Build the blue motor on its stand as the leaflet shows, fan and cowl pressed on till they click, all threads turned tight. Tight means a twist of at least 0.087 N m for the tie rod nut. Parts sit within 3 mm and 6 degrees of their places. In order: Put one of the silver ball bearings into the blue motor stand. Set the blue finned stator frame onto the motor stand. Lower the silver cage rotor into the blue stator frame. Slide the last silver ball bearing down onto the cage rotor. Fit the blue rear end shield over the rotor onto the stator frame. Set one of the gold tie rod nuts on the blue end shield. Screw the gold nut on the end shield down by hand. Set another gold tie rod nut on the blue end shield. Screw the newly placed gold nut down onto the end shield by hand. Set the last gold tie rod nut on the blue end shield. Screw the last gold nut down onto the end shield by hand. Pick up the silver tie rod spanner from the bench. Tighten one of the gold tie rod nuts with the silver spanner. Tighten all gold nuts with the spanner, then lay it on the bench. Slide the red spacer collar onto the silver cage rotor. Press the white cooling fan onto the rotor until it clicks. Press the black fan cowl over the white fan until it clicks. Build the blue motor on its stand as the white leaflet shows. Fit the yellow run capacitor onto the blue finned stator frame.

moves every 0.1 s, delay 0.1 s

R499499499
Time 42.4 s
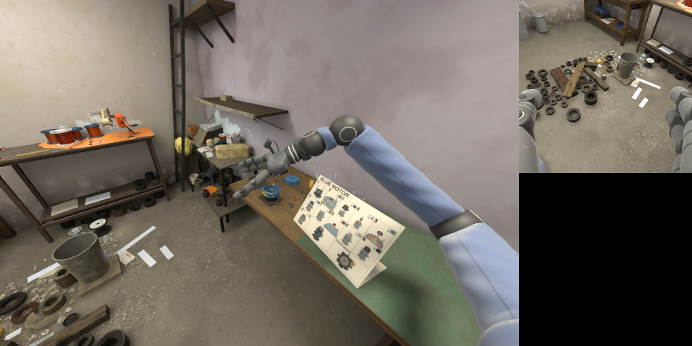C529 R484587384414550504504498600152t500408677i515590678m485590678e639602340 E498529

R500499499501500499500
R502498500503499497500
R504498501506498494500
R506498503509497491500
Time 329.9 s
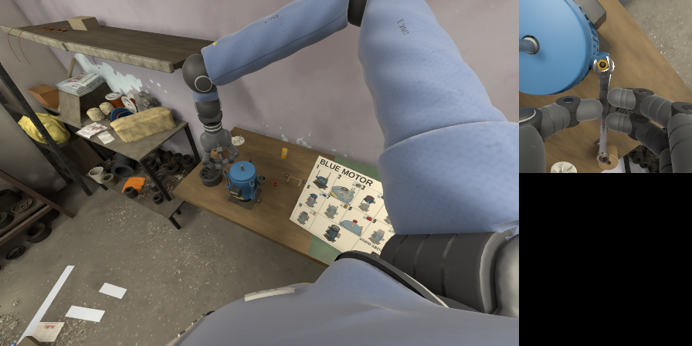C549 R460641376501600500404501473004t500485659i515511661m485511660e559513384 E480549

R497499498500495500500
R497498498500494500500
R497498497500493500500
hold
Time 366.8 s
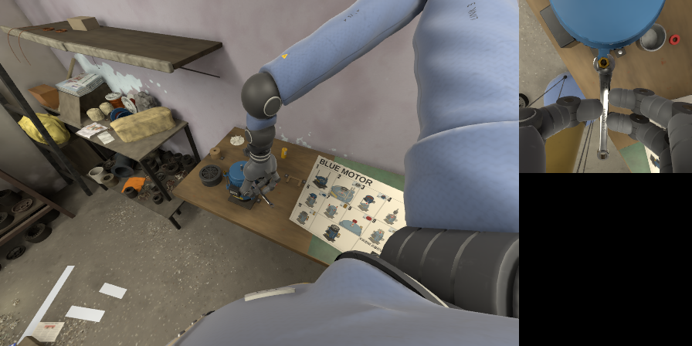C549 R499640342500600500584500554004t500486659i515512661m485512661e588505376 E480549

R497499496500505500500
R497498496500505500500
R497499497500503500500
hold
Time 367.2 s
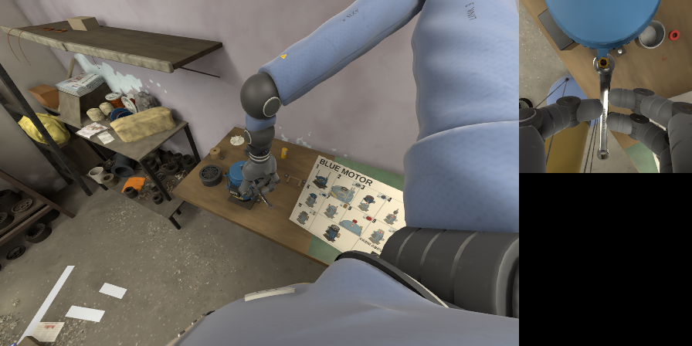C549 R499640342500600500588500548004t500486659i515511661m485512661e587505377 E480549

hold
R498498497500502500500e502499499
R497498497500504500500
R496499496500505500500
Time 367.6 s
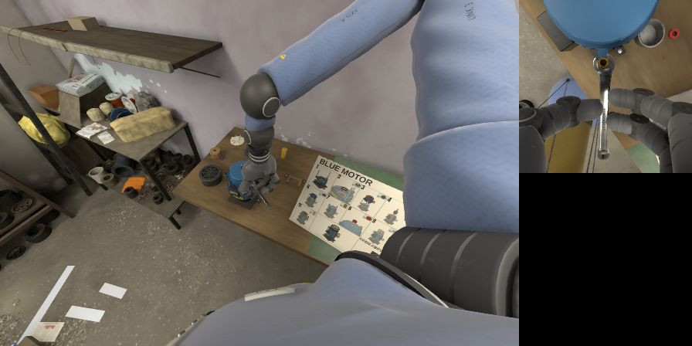C549 R498640342500600500589500546004t500486659i515511661m485512661e586505376 E480549

R496499497500505500500
hold
hold
R496499497500504500500
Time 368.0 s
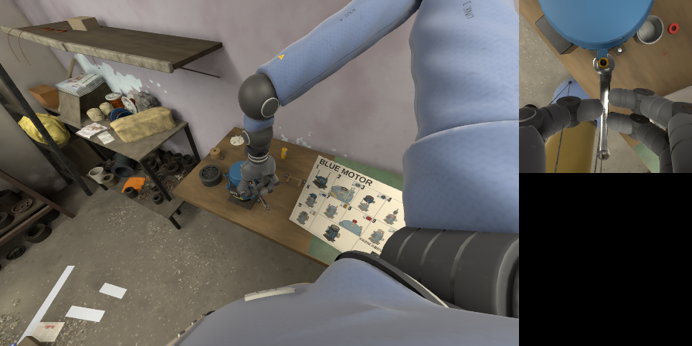C549 R498641341500600500591500541004t500486659i515512661m485512661e585505377 E480549

R495499496500507500500
R496499496500505500500
hold
hold
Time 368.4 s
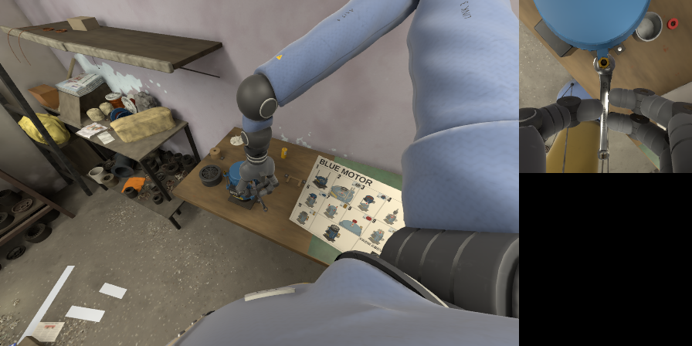C549 R497641341500600500594500535004t500486659i515512661m485512661e584505377 E480549

R497498497500504500500
R495498496500508500500
hold
hold
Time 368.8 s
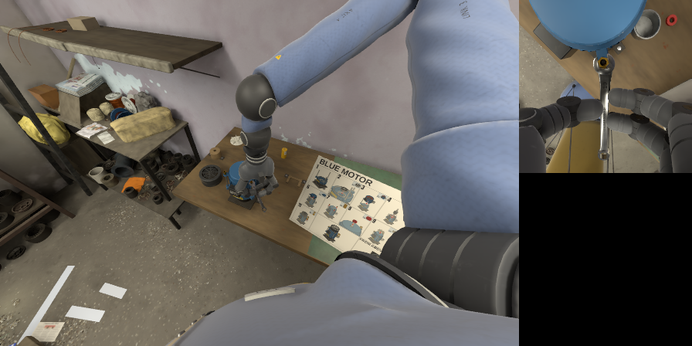C549 R496640340500600500596500529004t500486659i515512661m485512661e583505377 E480549

hold
R497499497500504500500
R495499496500507500500
R496498496501505500500
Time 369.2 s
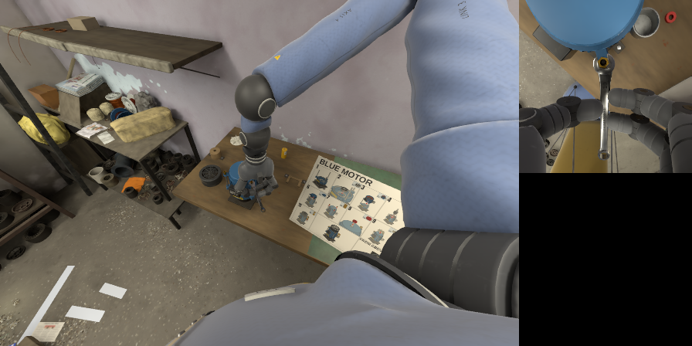C549 R496641340500600500597500525004t500486659i515512661m485512661e582505378 E480549

hold
hold
R496499497499504500500e502499499
R494499497499507501500e502501499
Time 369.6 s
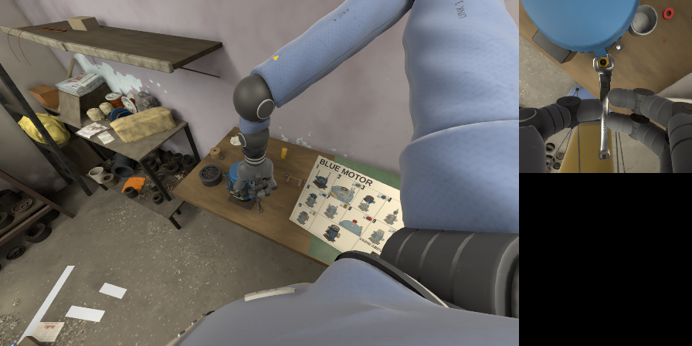C549 R495641340500600501598500521004t500486659i515512661m485512661e581504377 E480549

hold
R497499497500502500500
hold
hold
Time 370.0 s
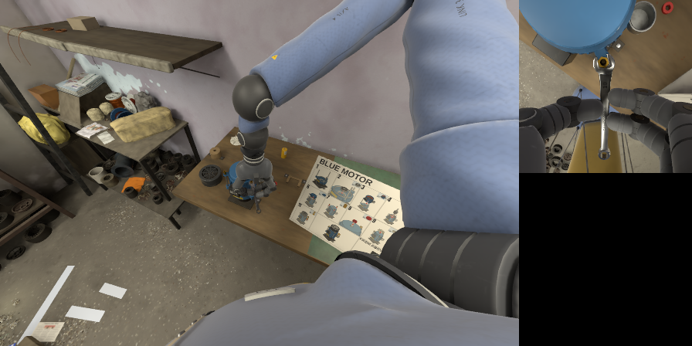C549 R494640340500600500599500515004t500486659i515512661m485512661e581504377 E480549

R496498497500503500500
R495498497500505500500
hold
R497499498500501500500
